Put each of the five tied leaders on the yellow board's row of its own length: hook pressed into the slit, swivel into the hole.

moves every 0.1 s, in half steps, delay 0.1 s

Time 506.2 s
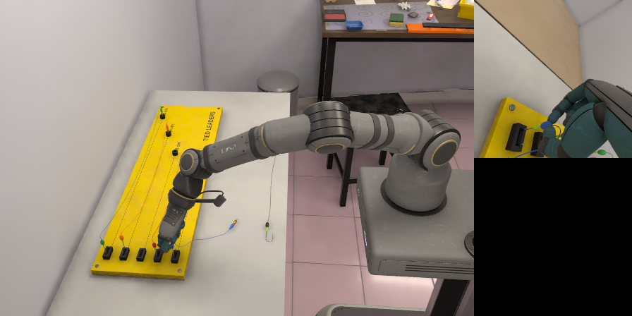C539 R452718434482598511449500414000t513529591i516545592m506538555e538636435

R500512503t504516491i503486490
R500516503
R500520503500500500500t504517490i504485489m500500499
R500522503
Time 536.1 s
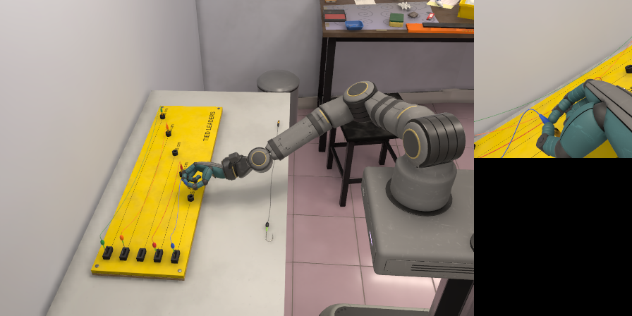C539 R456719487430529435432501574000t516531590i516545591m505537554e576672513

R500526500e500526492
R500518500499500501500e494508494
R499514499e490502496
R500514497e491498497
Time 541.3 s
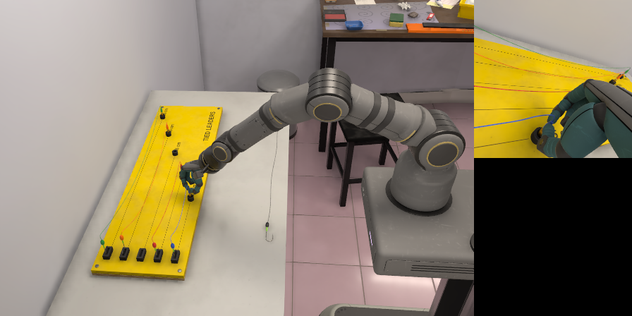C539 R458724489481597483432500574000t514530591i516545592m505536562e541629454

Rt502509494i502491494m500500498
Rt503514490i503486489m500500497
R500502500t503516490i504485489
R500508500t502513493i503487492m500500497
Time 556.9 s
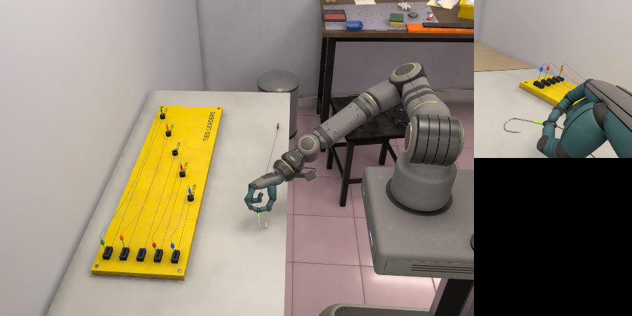C539 R504720464474580446408462488000t515530590i516546592m506537554e606662519

R464442491543468553500
R464444491550470549500t501507496i501493496
R464444488556472543500t501508496
R464444488560474538500t501509496i502492496
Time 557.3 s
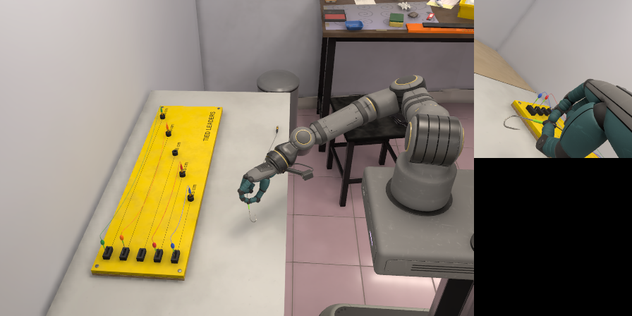C539 R497711463458582461428444459000t515530590i516546592m506538553e607670518

R466442487563474536500
R466444487563474536500
R467446488561474534500
R470452488554478530500
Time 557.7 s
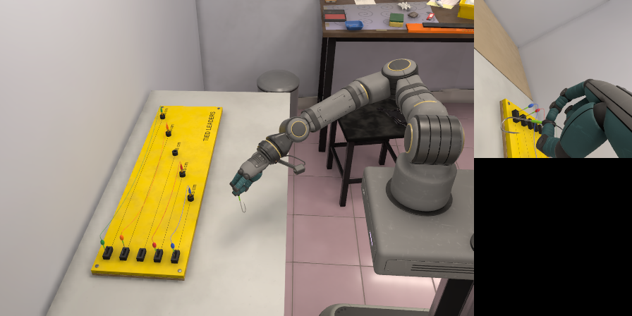C539 R491701462444581484449451430000t515530591i518546592m506538553e600659519

R477464492544482523500
R484474493530488515500t501507497i498493496m500500499
R490486499517494508500t501504498i498496497
Ri499496498m500499500
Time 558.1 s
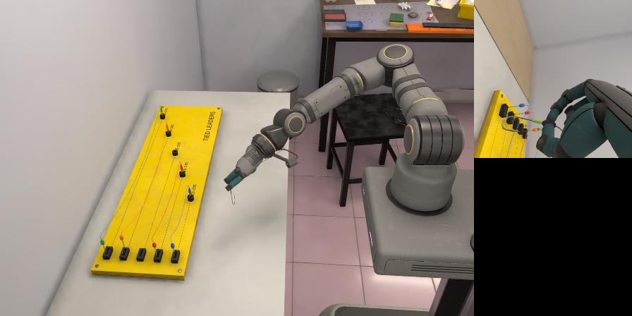C539 R487695461435576498462465415000t515530591i516546592m506538553e594649518

R497498500501500501500
R500500500m500500501
hold
hold
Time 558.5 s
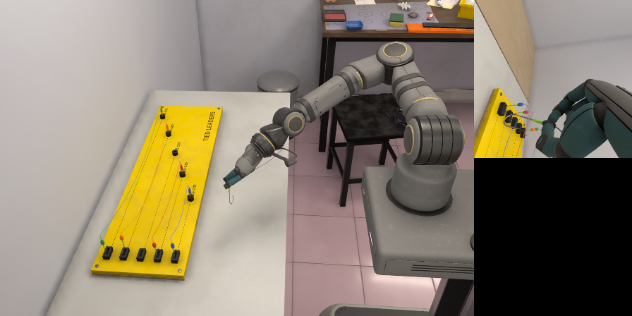C539 R487695461434575499463466414000t516530591i516546592m506538553e594647518

hold
B505500500
B518501500
B534501499
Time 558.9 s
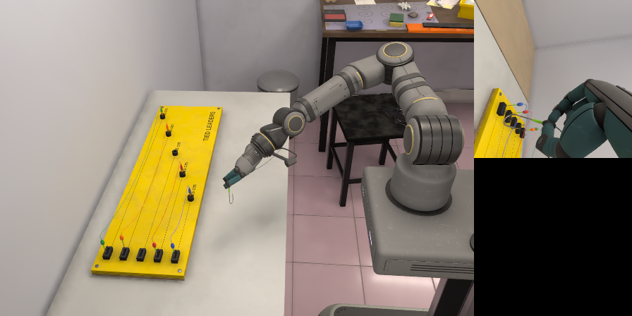C539 R486694461434575499463465414000t516530591i516546592m506538553e593647518

B545501499
B547501499
B542502499
B530501500
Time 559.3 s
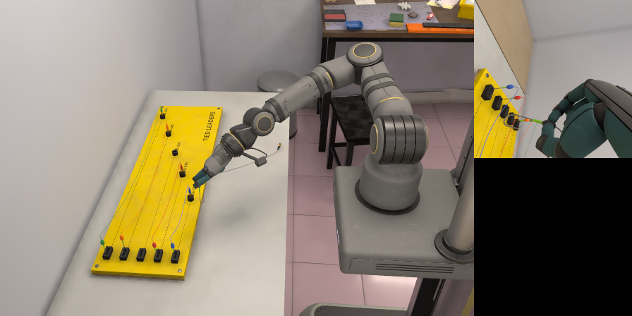C539 R466695463434575499462466414000t516530591i516546592m506538553e576647519

B514500500
hold
hold
hold
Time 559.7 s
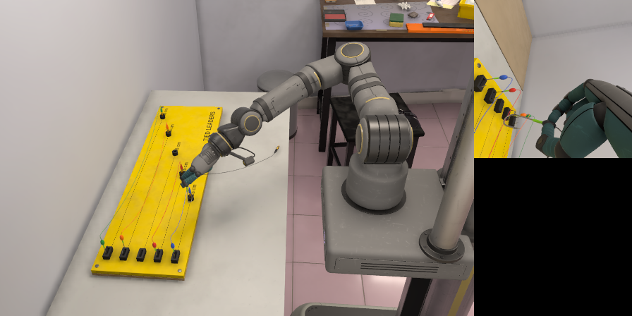C539 R461695463434575499462466414000t516530591i516546592m506538553e568647520

hold
hold
hold
hold
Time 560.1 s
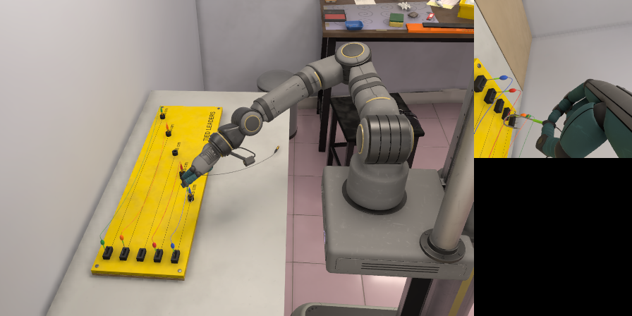C539 R461695463434575499462466414000t516530591i516546592m506538553e568647520

R483500492506496503500
R464500479513492504500
R430500460523484508500
R406502445531476511500
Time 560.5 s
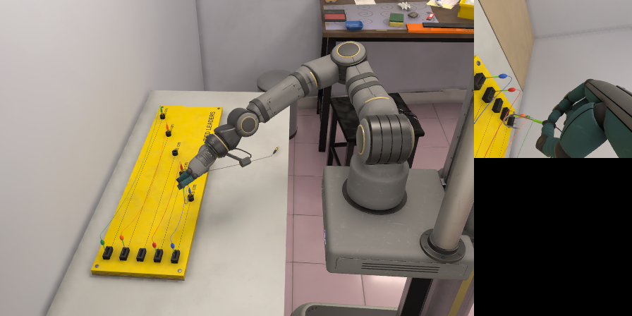C539 R457695461433574500465469412000t516530591i516546592m506538553e565646519

R390510430537472513500t499505498i501495498
R390520422537472513500i501494497
R406542413533476512500t500507497i501493496
R428560411527480512500t501508496
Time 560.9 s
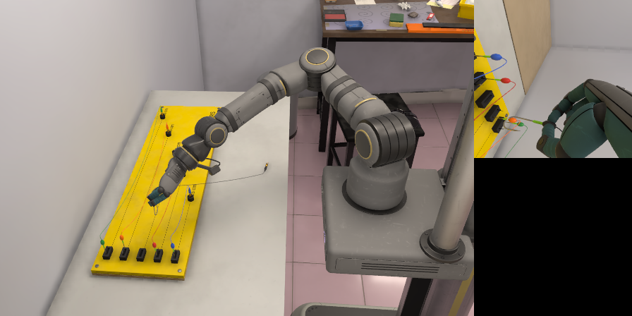C539 R439697450428569504482486403000t515530591i516546592m506538553e545646513

R452572423520486508500t501509496i502492495
R472572443513492507500t501509495i502491494m500500499
R485560466
R494542486
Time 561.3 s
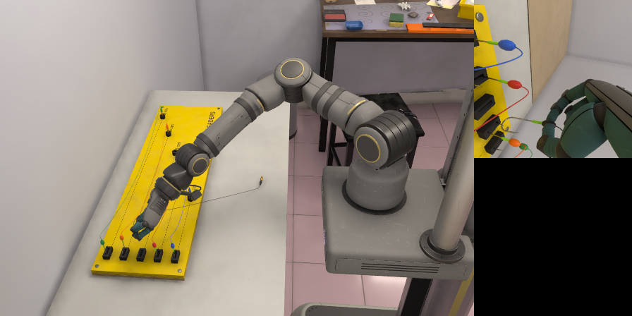C539 R431708437424565505490496401000t515530591i517546592m506538553e529647502

R499524496t501508496i500492495
Rt500505497i499494497
Rt500504498i499495498
Rm500500501
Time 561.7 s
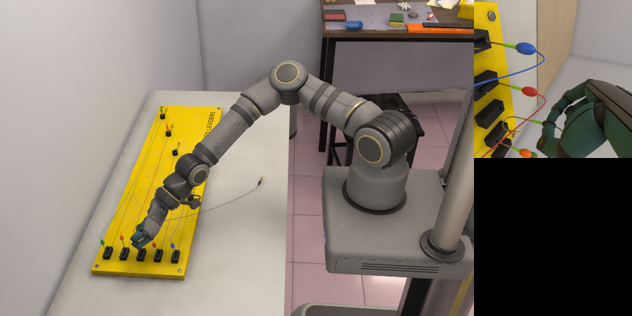C539 R431713436424565505490497401000t515530591i516546592m506538552e526647498

hold
Ri501495497
hold
R501500499500498497500
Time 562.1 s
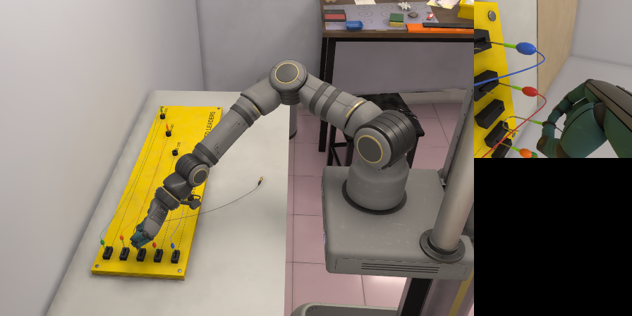C539 R431713436424565505490497401000t515529591i516546592m506538553e526647498

R501506493497494494500e510574524
R499506501494492492500
R496506510491490489500e520628522
R497506511491490489500t500506497e520608511
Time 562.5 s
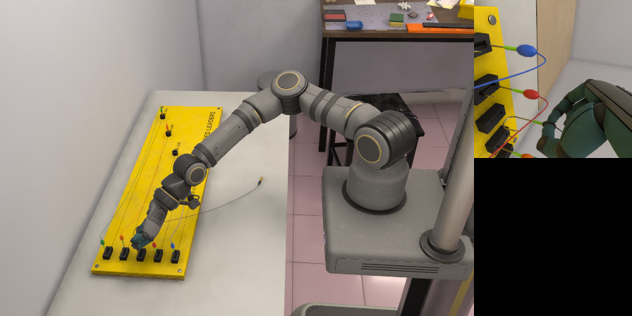C539 R431714435426567502493495400000t515529591i516546592m506538553e527655501

R499510507491492492500t500507497i501494497e508572500
R500512503t501508496i502493496e503532497
R499512501t501507497i501494496m500500499e500516497
R500512500t501505498i501495497
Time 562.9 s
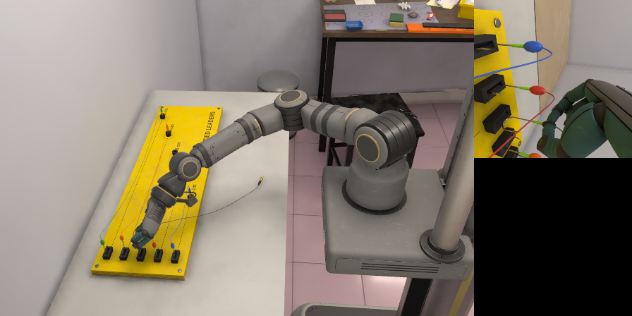C539 R430715436429571496497491400000t515529591i517546592m506538553e530669502

R500512500m499500500
R500512500m500500501
hold
hold
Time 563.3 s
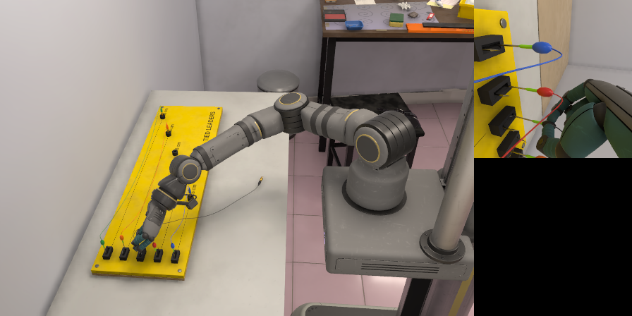C539 R430717436429571496497491400000t515529591i516546592m505538553e530671502

hold
R501502501
hold
hold
hold
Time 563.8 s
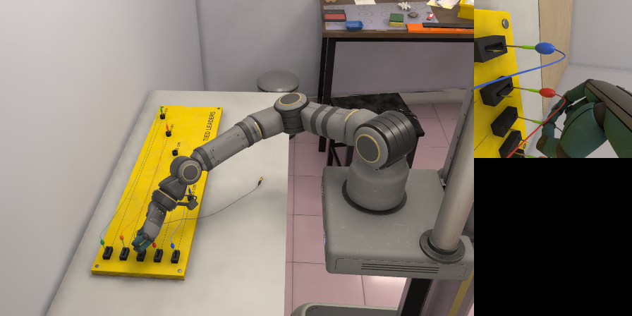C539 R431718436429571496497491400000t515529591i516546592m506538554e530671502

Rm500500501
Rt500502498i500499498m500499503
Rt500498499i499505499m500500505
Rt500496500i499508500m500500505
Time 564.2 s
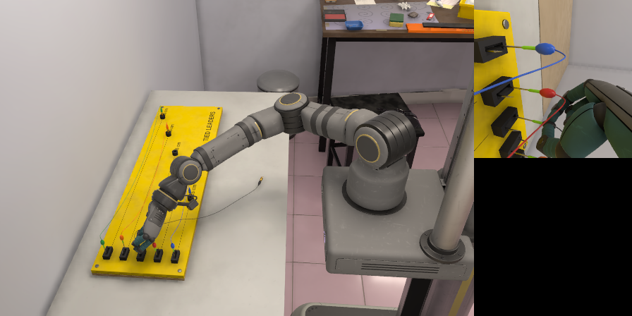C539 R431718436429571496497491400000t515529591i516546592m506538555e530671502

R500500500t500495500i499507500m500500505
Ri499504500m500499504
Rt500499500
hold
